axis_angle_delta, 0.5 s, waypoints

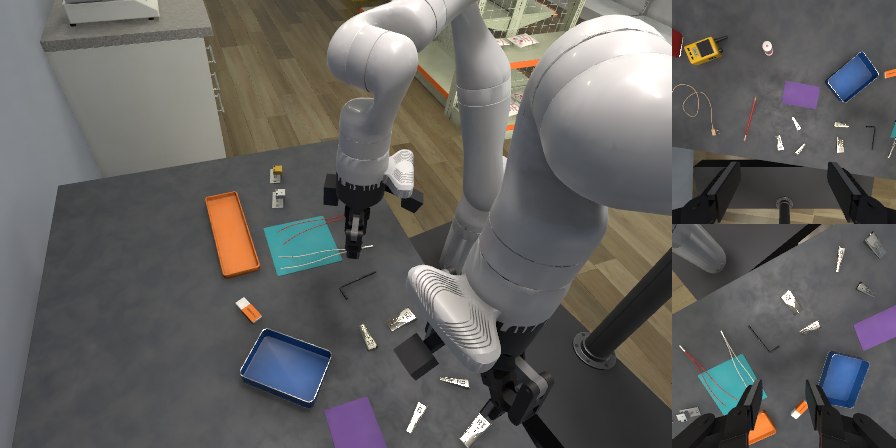R 414 -290 211, -1 0 -100, 58 81 -1, 46. L 460 3 316, 0 0 -100, 0 -100 0, 85. Camera 684 109 736, -35 -60 -72, -88 47 3

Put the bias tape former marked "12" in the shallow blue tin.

right position: 0.3 6.6 -9.2; rotation: 0.00 -0.02 -1.00 35.0
left position: 0.0 0.0 0.0
